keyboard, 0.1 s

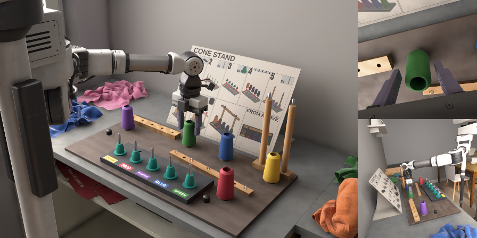R 41 613 1219, 0 100 0, 77 0 -63, 58. Base. Camera 687, 0 43 90, 100 -1 0

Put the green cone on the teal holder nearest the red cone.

> x22
